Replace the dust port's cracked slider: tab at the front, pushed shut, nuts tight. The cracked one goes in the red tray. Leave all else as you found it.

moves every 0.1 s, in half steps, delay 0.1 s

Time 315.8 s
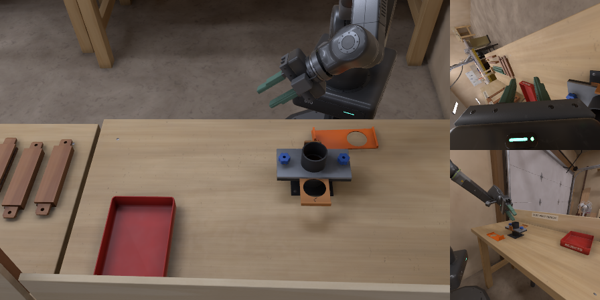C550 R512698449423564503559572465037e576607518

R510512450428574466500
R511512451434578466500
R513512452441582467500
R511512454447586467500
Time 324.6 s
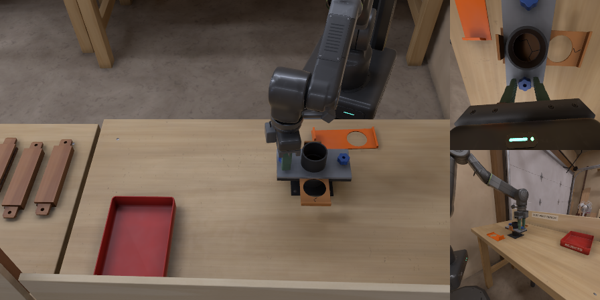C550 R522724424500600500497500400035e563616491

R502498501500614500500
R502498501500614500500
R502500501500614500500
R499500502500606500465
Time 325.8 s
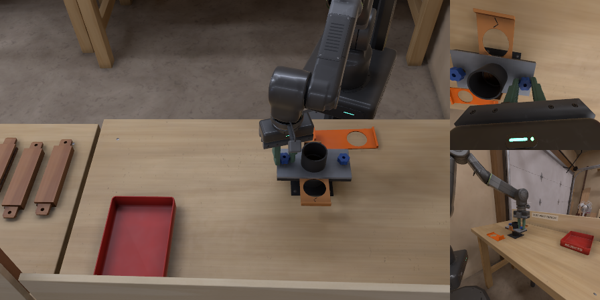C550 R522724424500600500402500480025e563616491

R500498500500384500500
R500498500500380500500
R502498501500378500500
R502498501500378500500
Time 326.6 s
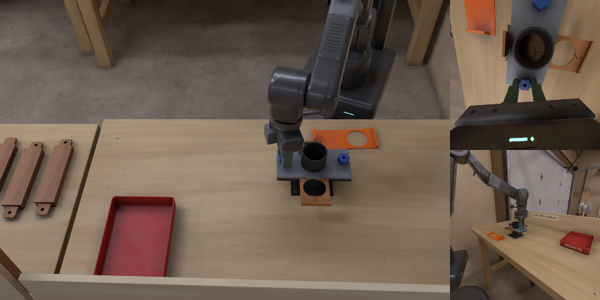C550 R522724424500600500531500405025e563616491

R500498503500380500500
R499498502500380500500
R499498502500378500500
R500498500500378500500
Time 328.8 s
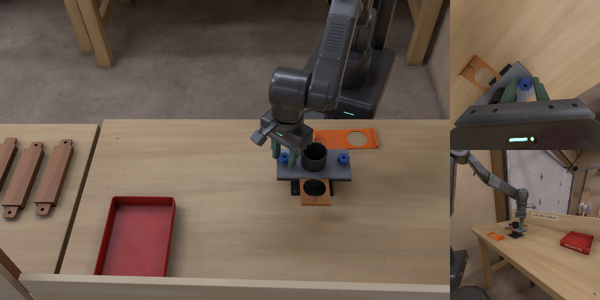C550 R522724424500600500425500566035e563616491

hold
hold
hold
R502498501500546500500
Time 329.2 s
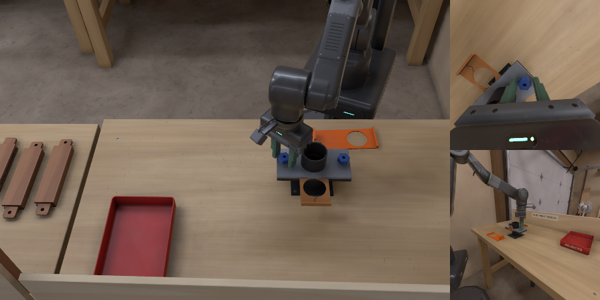C550 R522724424500600500425500566035e563616491

R502498501500594500500
R502498501500612500500
R500498503500612500500
R500498503500614500500
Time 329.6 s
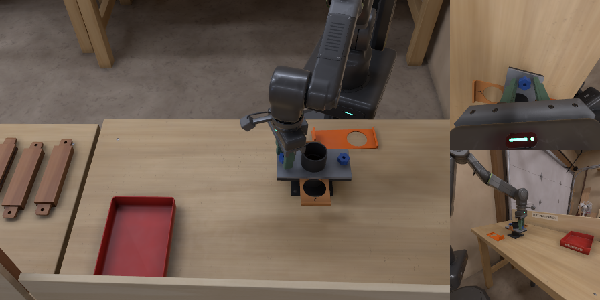C550 R522723424500600500480500598035e563616491

R500498503499614502500
R500500500499614502500
R502500501500614500500
R502498501500614500500
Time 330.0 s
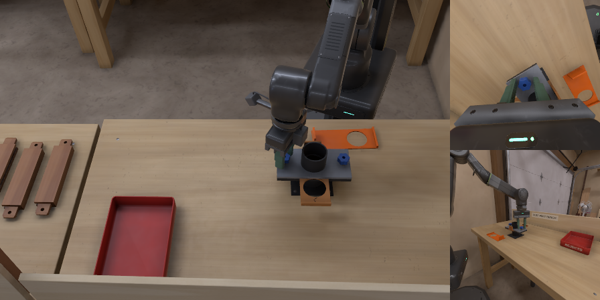C550 R522724424499600500560500580035e563616491

R500498503500614500500
R500498503500614500500
R500498503500614500500
R502498501500614500500
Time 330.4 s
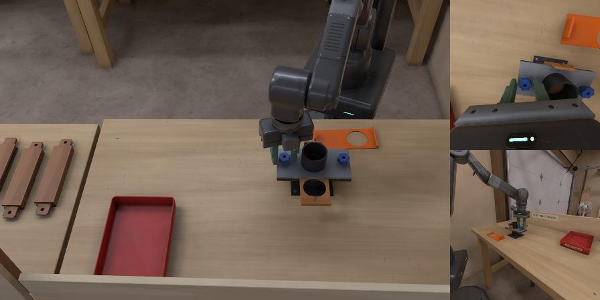C550 R522723424500600501600500507035e563616491

R502498501500614500500
R502500501500612500500
R502500501500612500500
R500498503500614500500
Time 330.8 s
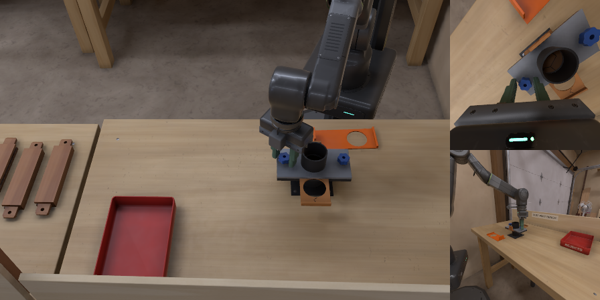C550 R522724424500600501572501431035e563616491

R499498502500614500500
R500498500499614502500
R502498501499614502500
R502498501500614500500
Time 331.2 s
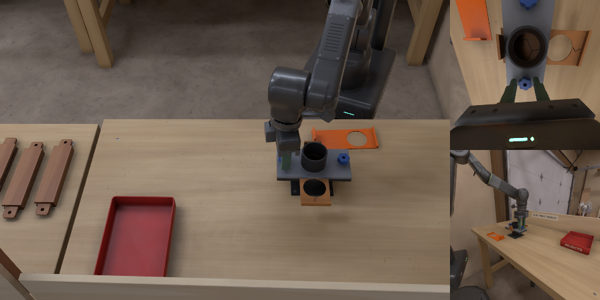C550 R522724424500600501496501400035e563616491

R500500503498614499500
R500500503500614500500
R500498503500614500500
R502498501500614500500
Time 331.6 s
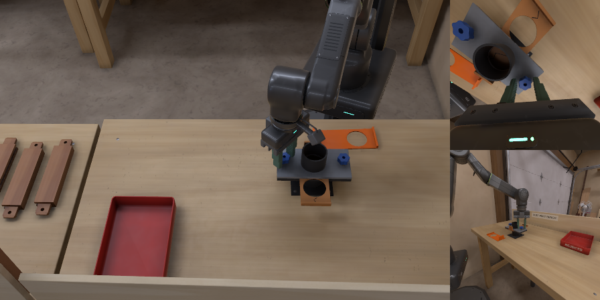C550 R522724424501600500422501437035e563616491

R502498501499606502465
R502498501499566502500
R500498503500524500500
hold
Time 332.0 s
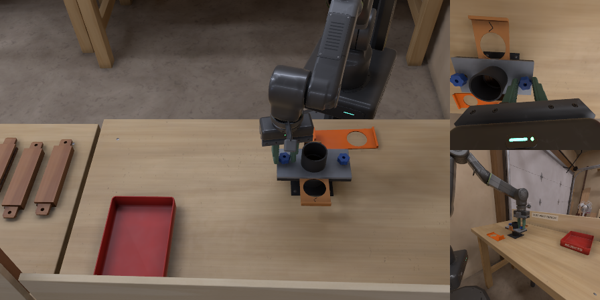C550 R522723424500600499400500493026e563616491

R500498503500492500500
R500498503500450500500
R500498503500404500500
R500498503500384500500
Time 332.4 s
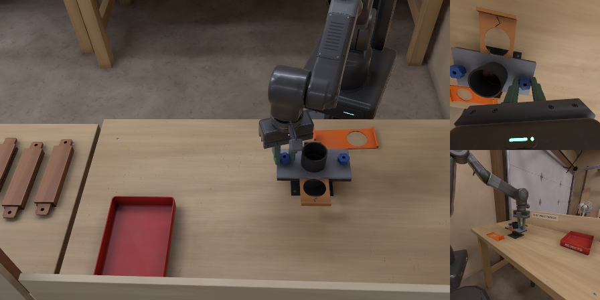C550 R522723424500600500405500469025e563616491

R500498503500380500500
R500498503500378500500
R500498503500378500500
R500498503500380500500
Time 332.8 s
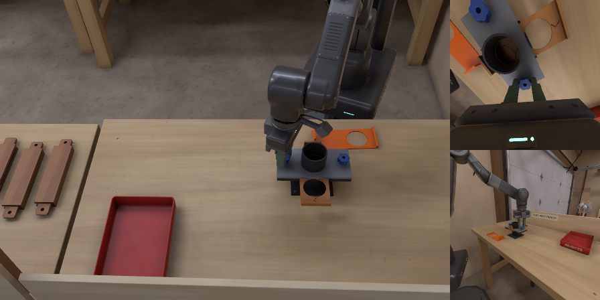C550 R522723424501600500465500406025e563616491

R500498503500380500500
R502498504500380500500
R502498504500378500500
R502498504500378500500
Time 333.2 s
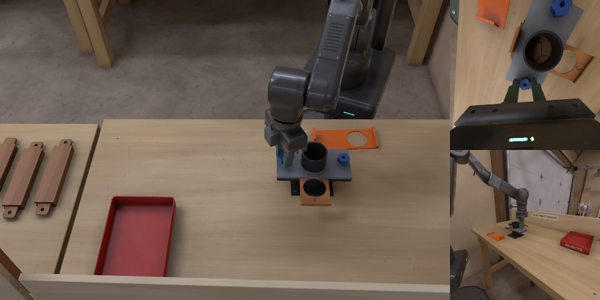C550 R522723424500600500551500414025e563616491

R502498504500380500500
R502498504500380500500
R502498504500378500500
R500498506500378500500
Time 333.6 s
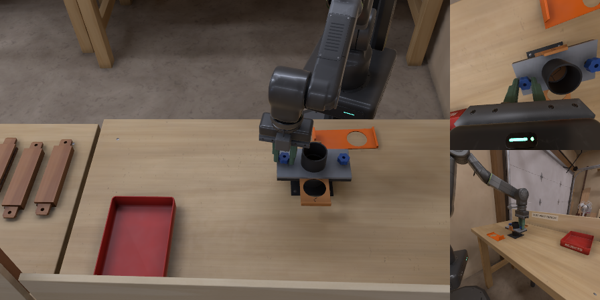C550 R522723424500600500599500486025e563616491

R499498504500380500500
R499498504500380500500
R499498504500380500500
R499498504500378500500
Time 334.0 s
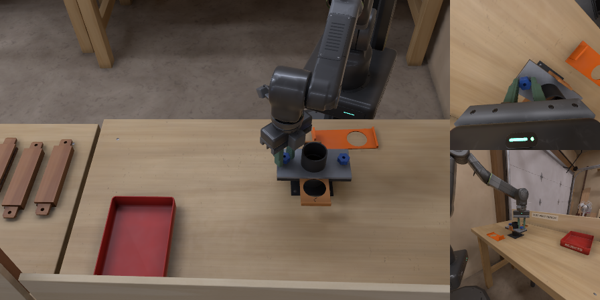C550 R522723424500600500573500568025e563616491

R499498504500378500500
R499498504500380500500
R499498504500380500500
R500498503500378500500
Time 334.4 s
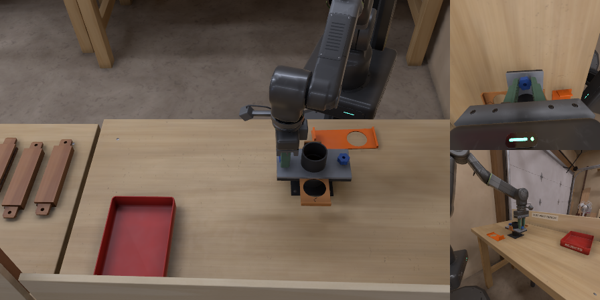C550 R522723424500600500492500600025e563616491

R500498503500386500510
R500498503500430500500
R499498502498474499500
hold
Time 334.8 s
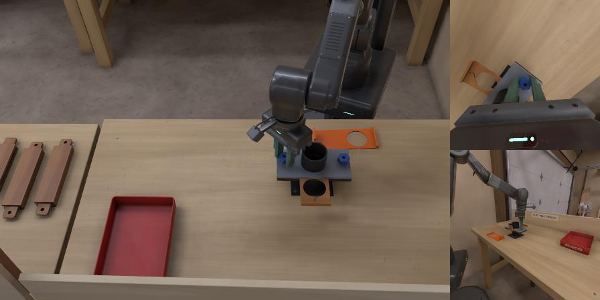C550 R522723424500600500433500574034e563616491

R500498503500508500500
R500500503500548500500
R502498501500590500500
R502498501500610500500
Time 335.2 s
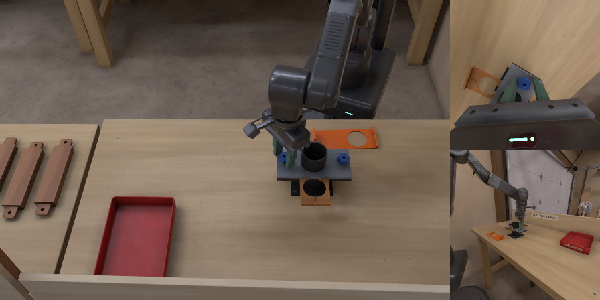C550 R521723424500600500452500588035e563616491

R502498501500614500500
R500500503500614500500
R500500503500614500500
R502498501500614500500
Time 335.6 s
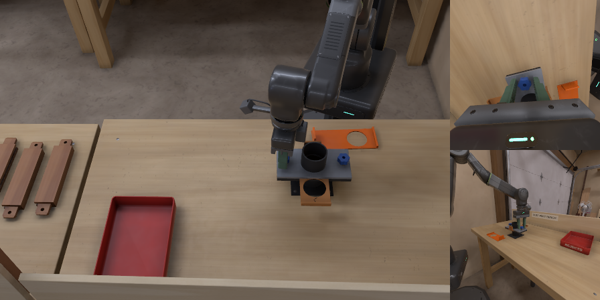C550 R522723424500600500533500594035e563616491

R502498501500614500500
R502498501500612500500
R500498503500612500500
R500498503500614500500
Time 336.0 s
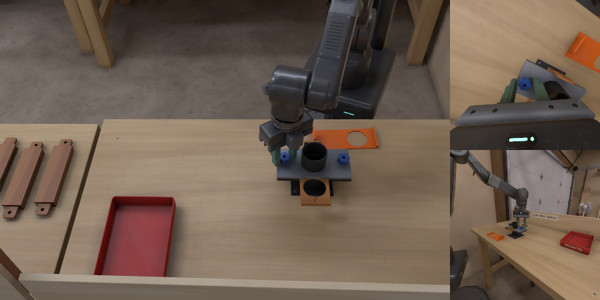C550 R522723424500600500593500538035e563616491

R500500503500614500500
R502500501500614500500
R502498501500614500500
R500498500500614500500
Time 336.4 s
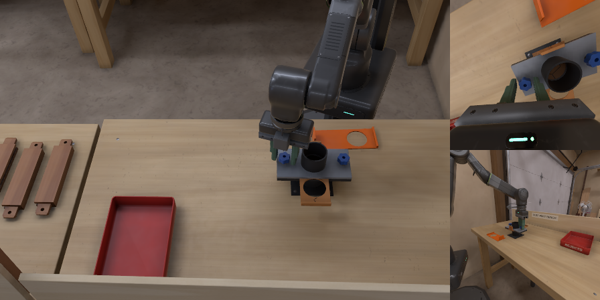C550 R522723424500600500590500456035e563616491

R499498502500614500500
R500498503500614500500
R502498501500614500500
R502498501498614499500
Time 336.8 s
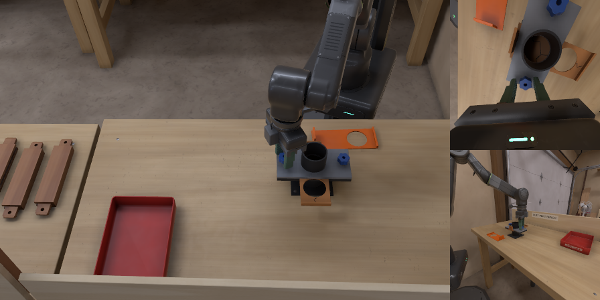C550 R522723424500600501526501403035e563616491

R502500501498614499500
R500498503500614500500
R500498503500612500500
R502498501500612500500
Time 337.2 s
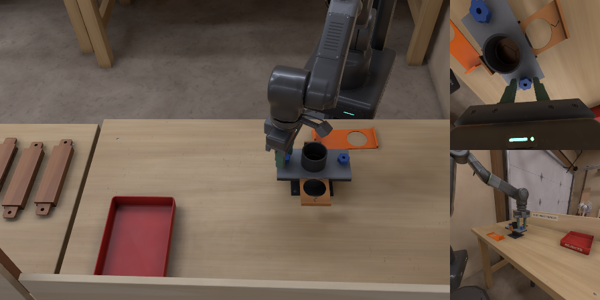C550 R522723424501600500445500417035e563616491

R502500501500614500500
R502500501500614500500
R500498503500606500500
R499498502500568500500
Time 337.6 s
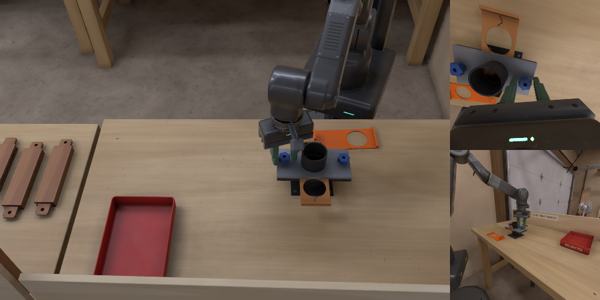C550 R522723424501600500401501485035e563616491

hold
hold
hold
R502498501500500500465
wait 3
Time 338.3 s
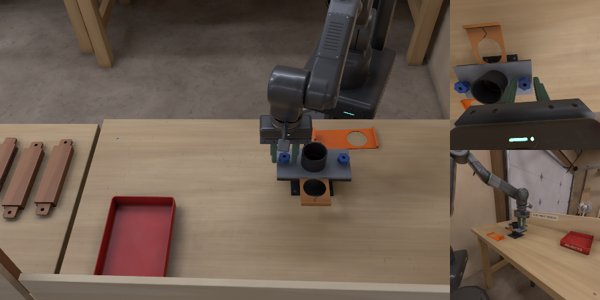C550 R522723424501600500400501505035e563616491

hold
hold
hold
hold
R500498503499472502500
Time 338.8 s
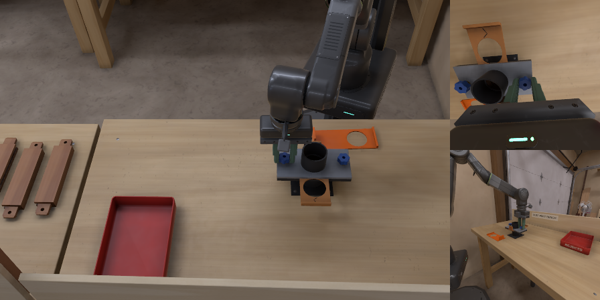C550 R522723424501600500400501505025e563616491

R500498503499426502500
R500498503499392502500
R500498503499380502500
R500498503499380502500
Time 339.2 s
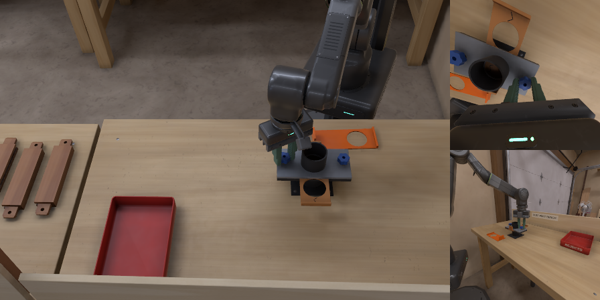C550 R522723424501600500414501449025e563616491

R500498503499380502500
R500498503500378500500
R500498503500378500500
R500498503500380500500
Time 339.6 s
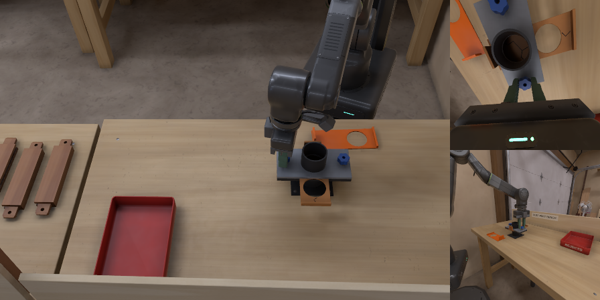C550 R522723424500600501486501401025e563616491

R500498503500380500500
R500498503500380500500
R500498503500378500500
R500498503500378500500
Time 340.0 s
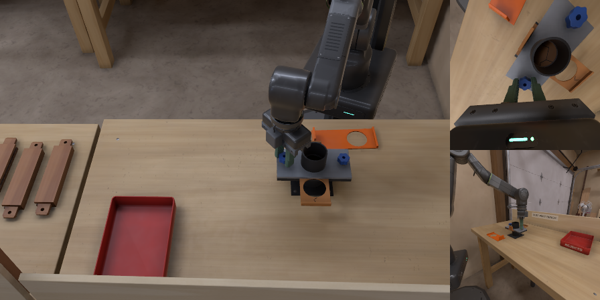C550 R522723424500600501568501427025e563616491

R500498503500380500500
R500498503500380500500
R500498503500378500500
R500498503500378500500
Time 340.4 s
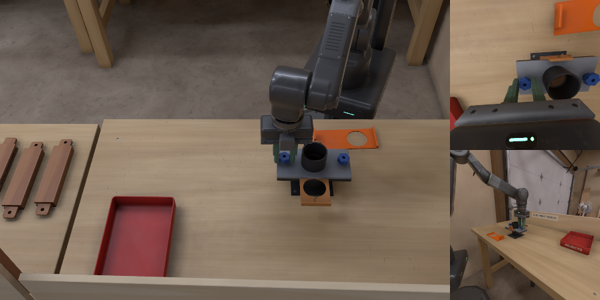C550 R522723424500600500600500508025e563616491

R500498503500380500500
R500498503500380500500
R500498503500380500500
R500498503500378500500
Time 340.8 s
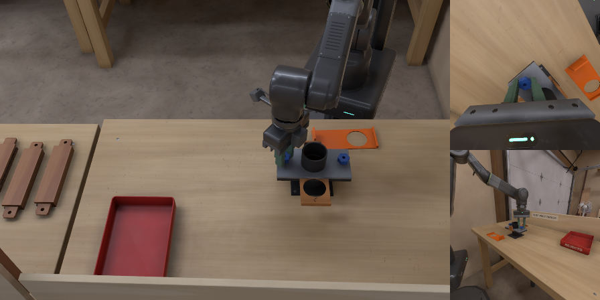C550 R522723424500600500556500583025e563616491

R500498503500378500500
R500498503500380500500
R500498503500380500500
R500498503500406500510
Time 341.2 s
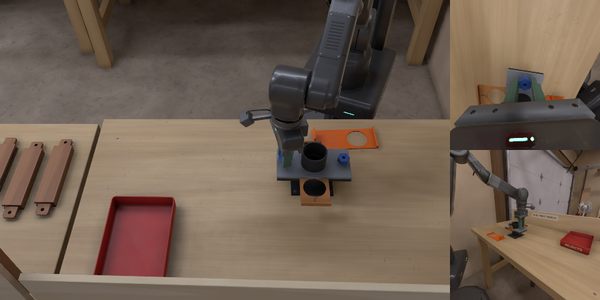C550 R522723424500600500470500595025e563616491

R500498503500454500500
R500498503500488500500
hold
R499498502500526500500
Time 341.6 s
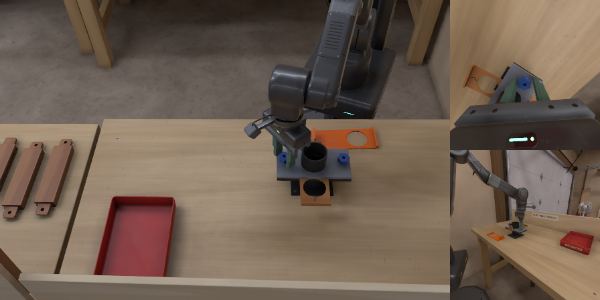C550 R522723424500600500442500581035e563616492

R500498503500570500500
R502498501500604500500
R502500501500614500500
R502500501500614500500
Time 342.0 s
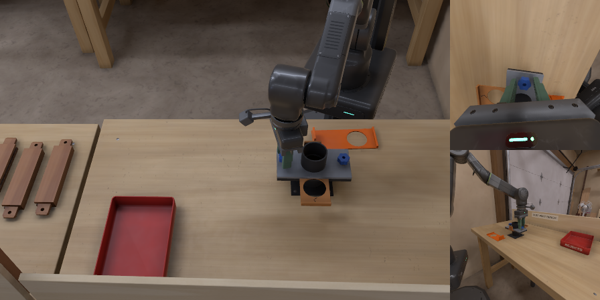C550 R522723424500600500493500600035e563616492

R500498503500616500500
R500498503500616500500
R502498501500616500500
R502498501500616500500
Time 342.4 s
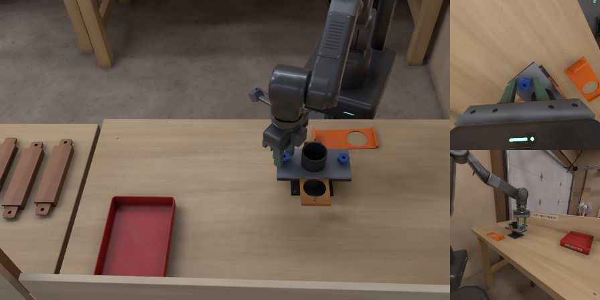C550 R522723424500600500571500570035e563616492

R502498501500614500500
R500500503500614500500
R500500503500616500500
R502498501500616500500
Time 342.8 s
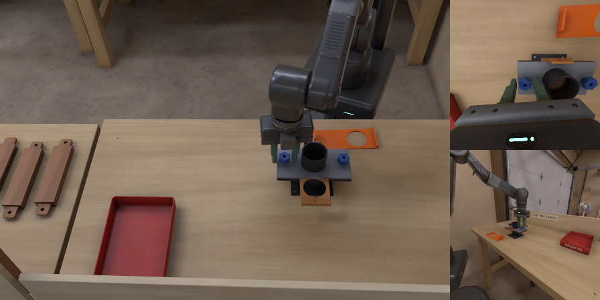C550 R522723424500600500600500492035e563616491

R502498501500614500500
R502498501500614500500
R499498502500616500500
R499498502500616500500
